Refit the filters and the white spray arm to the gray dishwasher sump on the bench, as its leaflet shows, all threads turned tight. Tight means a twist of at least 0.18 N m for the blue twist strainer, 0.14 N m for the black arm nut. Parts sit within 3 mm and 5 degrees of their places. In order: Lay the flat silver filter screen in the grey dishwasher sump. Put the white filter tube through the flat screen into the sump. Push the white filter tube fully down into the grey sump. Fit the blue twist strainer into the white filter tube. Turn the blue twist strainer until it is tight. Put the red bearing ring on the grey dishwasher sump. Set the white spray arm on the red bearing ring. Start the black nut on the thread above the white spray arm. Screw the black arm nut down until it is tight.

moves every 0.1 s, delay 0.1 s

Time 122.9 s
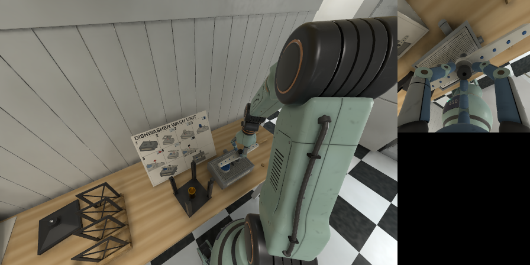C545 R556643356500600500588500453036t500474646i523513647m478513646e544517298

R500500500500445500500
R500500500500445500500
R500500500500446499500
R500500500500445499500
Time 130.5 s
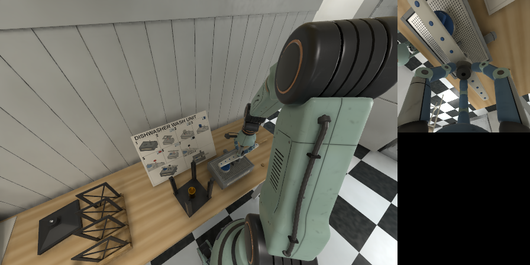C545 R556643356500600500544500590032t500476646i521512647m479512646e544517298

R500500500500467500500t500504500i496497500m500501500
R500500500500485500500t500502500i499499500m501500500
R500500500500495500500t500507497i490494495m511494495
Rt500514493i482490489m520488489
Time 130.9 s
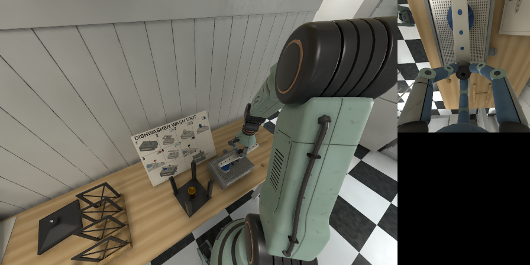C545 R556643356500600500505500600026t500479647i517510647m481511647e544517298

Rt500513494i484491491m517490491
Rt500514493i483490490m519489489
R500499500500503500500i483491490
R500499500500516500500
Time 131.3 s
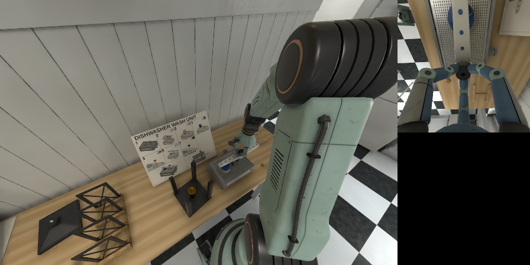C545 R556644356500600500505500600022t500480646i516508645m482510646e544517298

R500499500500530500500
R500499500500537500500
R500499500500538500500
R500499500500534501500
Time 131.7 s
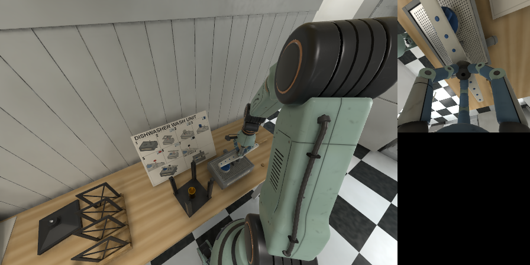C545 R556644356500600500547500588022t500481645i516508645m483511646e544517298

R500499500500530501500m518487489
R500499500500528500500
R500499499500528500500
R500499499500528500500
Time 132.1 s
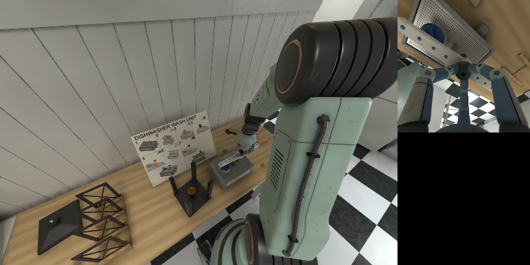C545 R556644356500600500581500559022t500481645i516508645m483511646e544517298

R500499499500528500500t500515493i481492489m519486488
R499499499500527500500t500517491i478490487m521484486
R499499499501527500500t500519490i475489485m524483484
R499499499501528500500t500520489i474488483m525482482
